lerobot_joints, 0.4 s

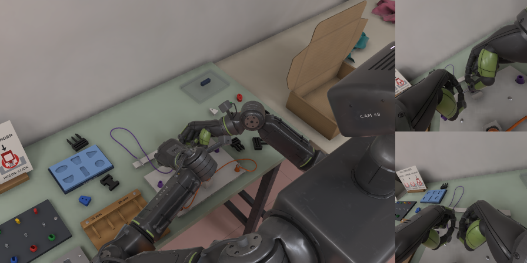R joints 17 13 -24 109 39 -68 53, 465 8 55, -11 78 -61, 99 1 -17, 0, tips 16 42 105, 19 51 107, 7 45 62, -10 43 55, -22 42 50. L joints 44 29 -69 118 9 -84 78, 463 37 33, 17 -16 -97, -99 -3 -17, 0, tips 18 -39 105, 19 -52 107, 7 -45 63, -10 -43 56, -22 -42 51. Torso joints 393. Base. Camera -49 461 901, 48 -47 -74, -63 -77 8
{"right_j1.pos": 16.7, "right_j2.pos": 12.9, "right_j3.pos": -23.6, "right_j4.pos": 109.1, "right_j5.pos": 39.3, "right_j6.pos": -67.5, "right_j7.pos": 53.0, "right_grip.pos": 0, "right_thumb_x.pos": 16.3, "right_thumb_y.pos": 42.1, "right_thumb_z.pos": 104.8, "right_index_x.pos": 19.3, "right_index_y.pos": 51.1, "right_index_z.pos": 107.0, "right_middle_x.pos": 6.8, "right_middle_y.pos": 45.1, "right_middle_z.pos": 62.2, "right_ring_x.pos": -9.9, "right_ring_y.pos": 43.3, "right_ring_z.pos": 55.1, "right_little_x.pos": -22.0, "right_little_y.pos": 42.0, "right_little_z.pos": 50.3, "left_j1.pos": 44.0, "left_j2.pos": 28.8, "left_j3.pos": -69.1, "left_j4.pos": 117.5, "left_j5.pos": 8.9, "left_j6.pos": -83.6, "left_j7.pos": 78.4, "left_grip.pos": 0, "left_thumb_x.pos": 17.6, "left_thumb_y.pos": -39.4, "left_thumb_z.pos": 105.4, "left_index_x.pos": 19.1, "left_index_y.pos": -52.5, "left_index_z.pos": 107.5, "left_middle_x.pos": 6.6, "left_middle_y.pos": -45.2, "left_middle_z.pos": 62.5, "left_ring_x.pos": -10.0, "left_ring_y.pos": -43.3, "left_ring_z.pos": 56.0, "left_little_x.pos": -22.0, "left_little_y.pos": -42.1, "left_little_z.pos": 50.6, "t1.pos": 393.4, "forward.pos": 0.0, "left.pos": 0.0, "turn_left.pos": 0.0}

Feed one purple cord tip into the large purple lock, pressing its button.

{"right_j1.pos": 16.4, "right_j2.pos": 13.0, "right_j3.pos": -23.5, "right_j4.pos": 108.9, "right_j5.pos": 39.4, "right_j6.pos": -67.2, "right_j7.pos": 52.7, "right_grip.pos": 0, "right_thumb_x.pos": 21.3, "right_thumb_y.pos": 62.7, "right_thumb_z.pos": 90.5, "right_index_x.pos": 24.4, "right_index_y.pos": 32.0, "right_index_z.pos": 91.7, "right_middle_x.pos": 6.8, "right_middle_y.pos": 45.2, "right_middle_z.pos": 62.2, "right_ring_x.pos": -9.9, "right_ring_y.pos": 43.3, "right_ring_z.pos": 56.1, "right_little_x.pos": -21.5, "right_little_y.pos": 41.8, "right_little_z.pos": 50.9, "left_j1.pos": 44.0, "left_j2.pos": 28.8, "left_j3.pos": -69.1, "left_j4.pos": 117.5, "left_j5.pos": 8.9, "left_j6.pos": -83.6, "left_j7.pos": 78.4, "left_grip.pos": 0, "left_thumb_x.pos": 20.7, "left_thumb_y.pos": -59.4, "left_thumb_z.pos": 91.7, "left_index_x.pos": 24.0, "left_index_y.pos": -32.5, "left_index_z.pos": 90.5, "left_middle_x.pos": 6.6, "left_middle_y.pos": -45.2, "left_middle_z.pos": 62.5, "left_ring_x.pos": -10.2, "left_ring_y.pos": -42.7, "left_ring_z.pos": 55.8, "left_little_x.pos": -21.7, "left_little_y.pos": -42.1, "left_little_z.pos": 50.5, "t1.pos": 393.3, "forward.pos": 0.0, "left.pos": 0.2, "turn_left.pos": 0.0}
